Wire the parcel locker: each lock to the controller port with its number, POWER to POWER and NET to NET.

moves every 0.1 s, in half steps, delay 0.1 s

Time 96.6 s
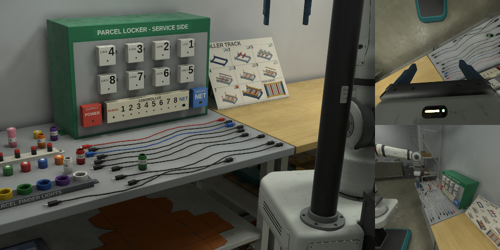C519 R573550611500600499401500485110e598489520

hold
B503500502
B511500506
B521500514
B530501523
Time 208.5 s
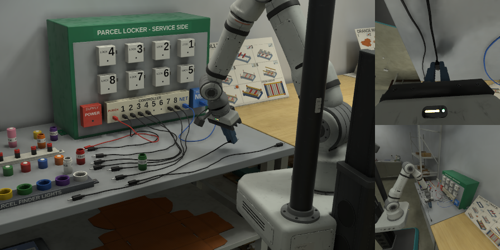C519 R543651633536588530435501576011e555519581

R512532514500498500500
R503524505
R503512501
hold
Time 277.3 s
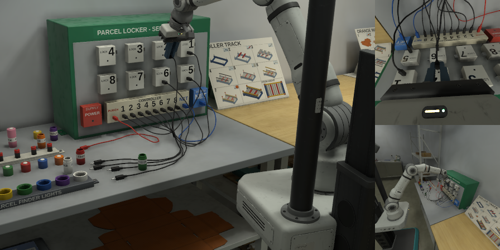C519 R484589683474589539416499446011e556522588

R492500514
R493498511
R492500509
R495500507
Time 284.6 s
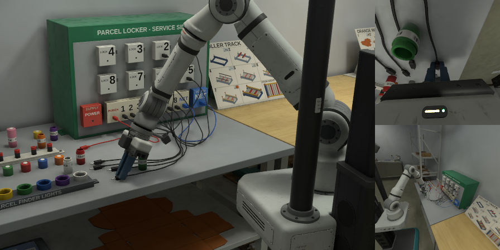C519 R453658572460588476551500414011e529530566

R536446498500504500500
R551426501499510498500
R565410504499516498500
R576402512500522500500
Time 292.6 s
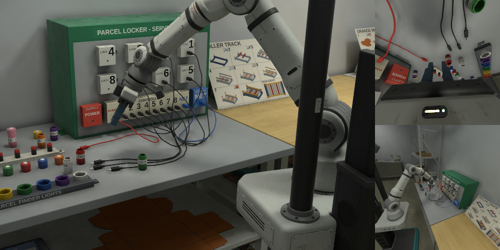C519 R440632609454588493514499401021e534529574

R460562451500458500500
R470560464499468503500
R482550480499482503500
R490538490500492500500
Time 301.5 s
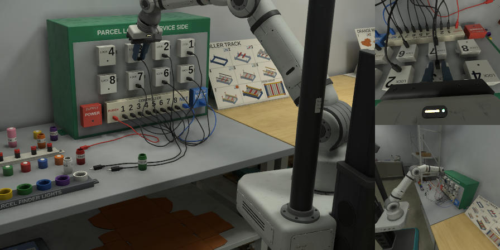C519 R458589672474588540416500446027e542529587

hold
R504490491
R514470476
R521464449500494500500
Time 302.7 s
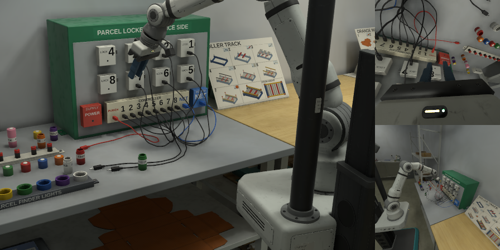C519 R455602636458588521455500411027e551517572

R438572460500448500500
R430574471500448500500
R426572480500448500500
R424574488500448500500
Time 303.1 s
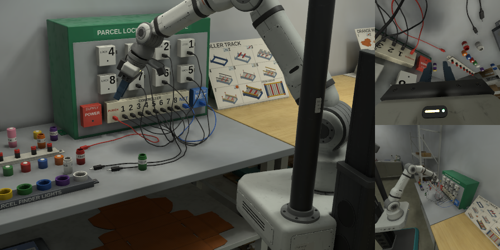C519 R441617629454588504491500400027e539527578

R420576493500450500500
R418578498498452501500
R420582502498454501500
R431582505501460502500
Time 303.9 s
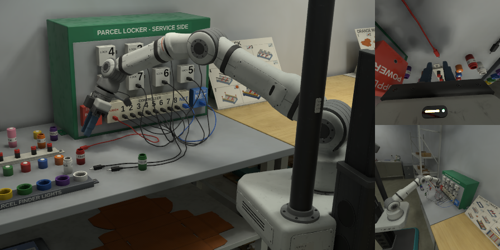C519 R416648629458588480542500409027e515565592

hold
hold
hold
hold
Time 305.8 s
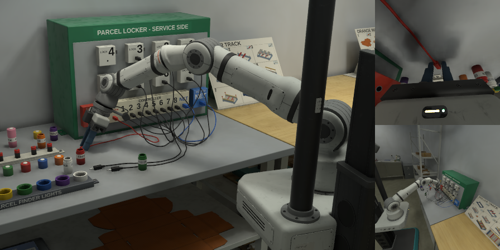C519 R415658628457588481539499408012e513570593

hold
hold
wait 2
R506484490
R516464479500504500500
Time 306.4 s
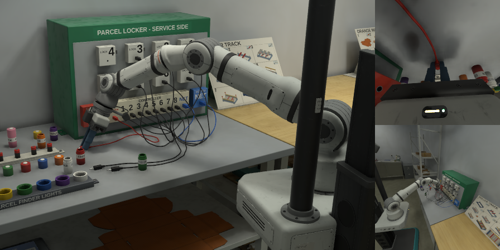C519 R415658628457588481539499408011e513569592

R524444473501518502500
R532440475500534500500
R530450488500546500500
R528462500500554500500
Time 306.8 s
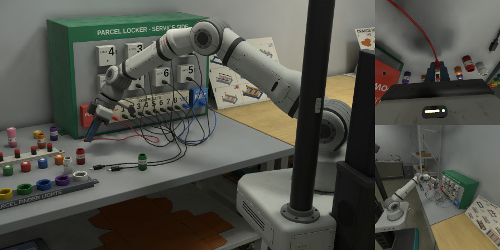C519 R421646623454588491519500402011e519551586

R522476510500558500500
R520480514500560500500
R517484518500560500500
R515486519500558500500
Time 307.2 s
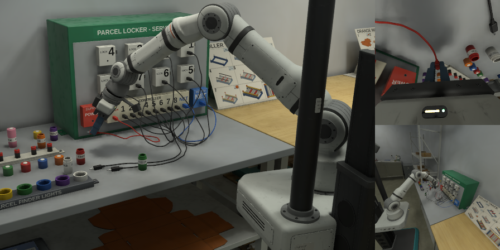C519 R425642626454588511476500403011e523542580

R510490517500548500500
R506494515500538500500
R506496515500532500500
R506496515500534500500
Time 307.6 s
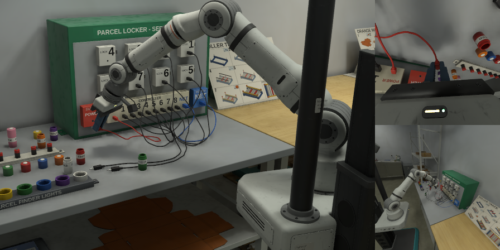C519 R427640630459588524449500414011e523541578

R504496523500544500500
R503498533500552500500
R497500543500550500500
R492504546498542501500
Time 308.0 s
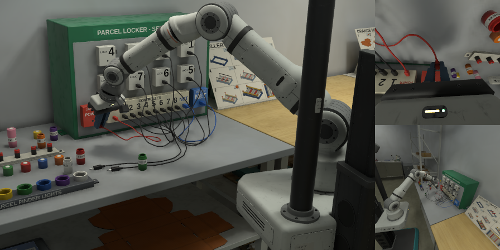C519 R427640636470588536424500435011e520545578

R488506544498528501500
R486508536500514500500
R490504519
R496502505500502500500
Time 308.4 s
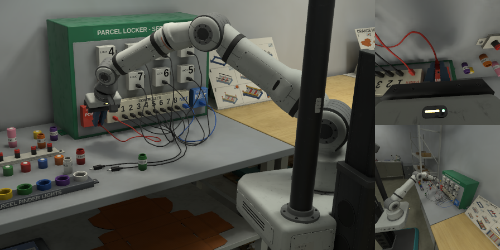C519 R425642643475589539416500446011e516552581

hold
hold
R495500507
R491498517
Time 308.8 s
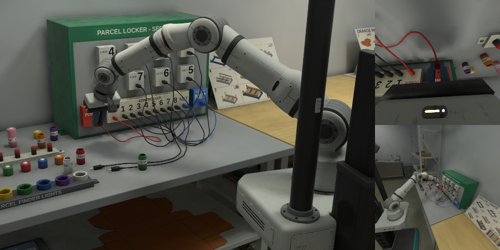C519 R424642643475589539416500446011e516553581

R489500518
R492500514
R493500511
R493498511
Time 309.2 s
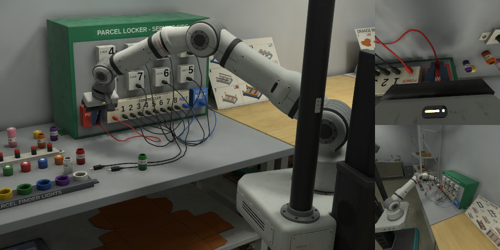C519 R422642647475589539416500446011e514556583

hold
R498498504503498501500
hold
hold
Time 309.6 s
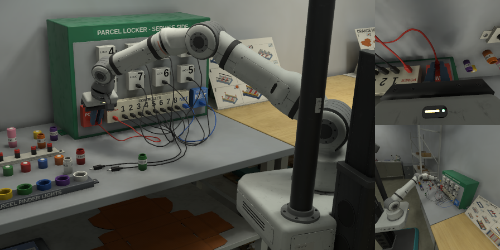C519 R422642647475589539416500446011e514557583

R495498507501500502500
R491498512
R488498516
R489498518
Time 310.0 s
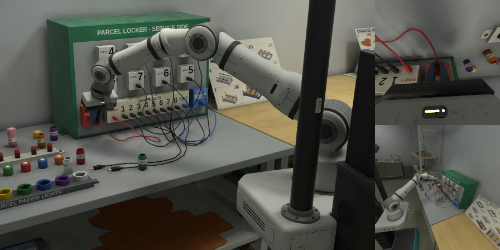C519 R422642648476589538416500446011e513558584

R488498516
hold
hold
R492498514
R490498515
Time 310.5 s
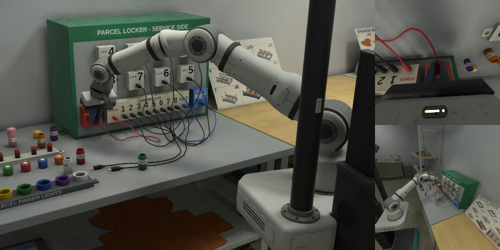C519 R421642649476589538416500446011e513560584

R495498507
R500498500
R501498497
hold
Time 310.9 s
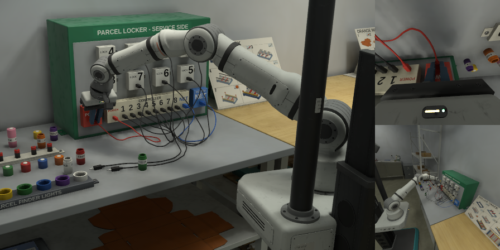C519 R421642649475589539416500446011e514558584

hold
R501498497500500500510
hold
hold
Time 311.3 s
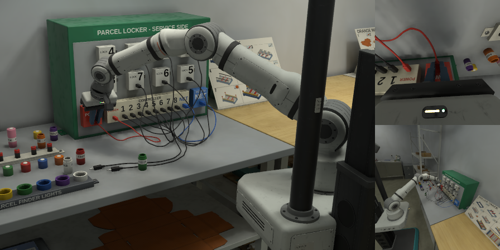C519 R421642648475588539416500446016e514558584

hold
R502496499
R509482488
R518464471500498500500
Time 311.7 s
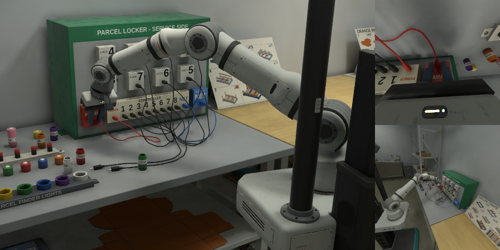C519 R422640648475588539416500446021e514556583

R531456445497492499500
R541458423495482496500
R544468412494468494500
R541478412491458492500
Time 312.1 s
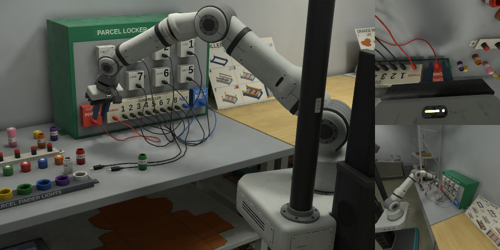C519 R431632631471590532426500433021e523540576

R536488417490450490500
R531494422492444491500
R527500427495442491500
R526504429497444495500
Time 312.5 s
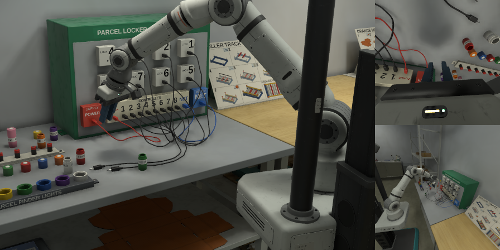C519 R437630617468593518453501412021e530531571

R525510430497444499500
R525514430498442501500
R524518433500442504500
R522524434501442506500
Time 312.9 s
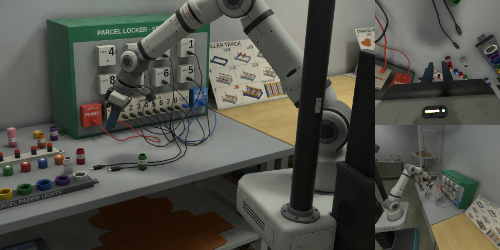C519 R442633603463593503492500400021e534526569

R524530433501442509500
R523538436499444510500
R519548445497454511500
R516554459496464509500
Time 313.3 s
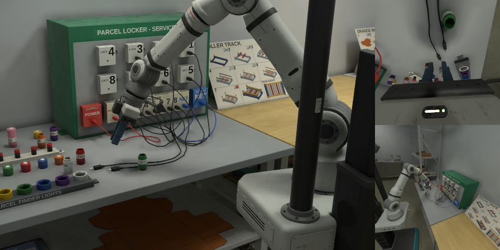C519 R447641590458590487530500404021e535526568

R510550473499476505500
R505538488499488503500
R501522495
hold
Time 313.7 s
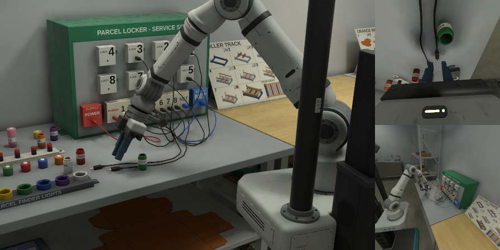C519 R448649587457588481540500408021e532529570

hold
hold
R497516499500504500500
R495532499499506498500
R495538499497506499500
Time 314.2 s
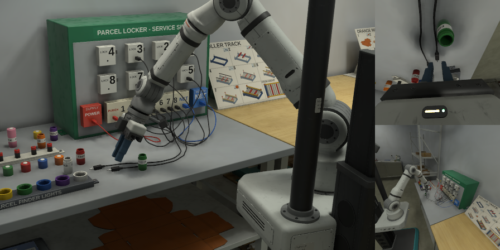C519 R448651586457588482538500408021e530531570

R498530501
R503522501
R500514500
hold
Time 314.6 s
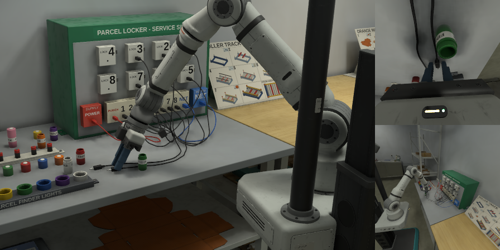C519 R447657586457588482537499407021e527533572

R500502500
hold
hold
R500500500502500499479
hold
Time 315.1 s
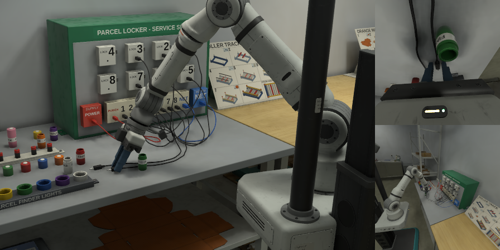C519 R447658586457588482537499407021e527533572

R500500500500500500500
hold
R497492506
R489478518500502500500
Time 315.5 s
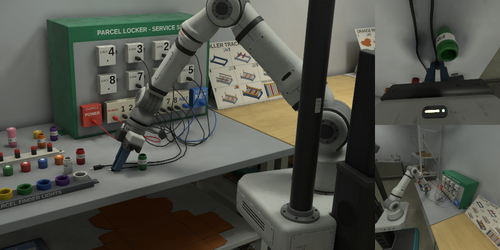C519 R447658586457588482537499407011e527533572

R480458534500508500500
R475440549500518500500
R475430561500530500500
R479426568500540500500
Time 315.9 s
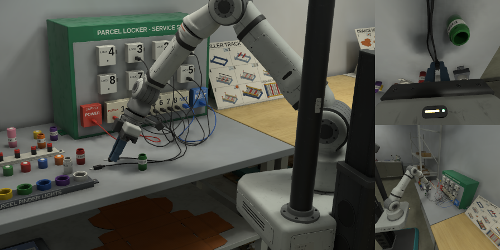C519 R443648594455588486528499404011e531531572

R487428570500546500500
R493432568501550502500
R499440567500552500500
R502444568500554500500
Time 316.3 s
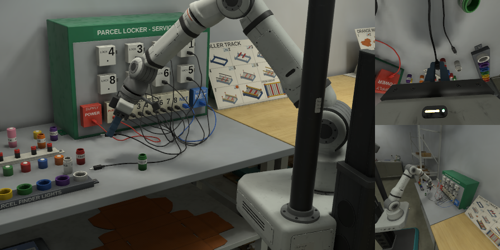C519 R440634609453588501495499400011e536527572

R505450569502554499500
R507452568502554499500
R507456568500554500500
R508458569500556500500
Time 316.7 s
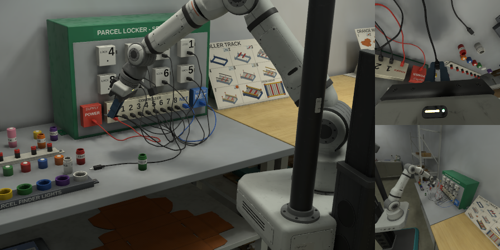C519 R441623623458589519458500409011e537525572

R505462573500556500500
R503464577501554502500
R496472578500548500500
R493482576500540500500
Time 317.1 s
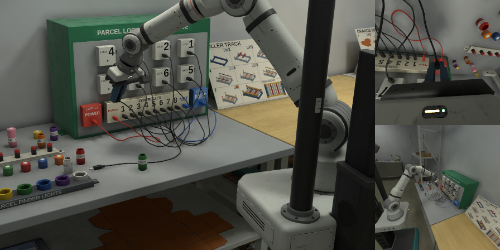C519 R442616638468589534427500432011e535529576

R486494564502528499500
R483500547503514501500
R488502528501506502500
R495502512
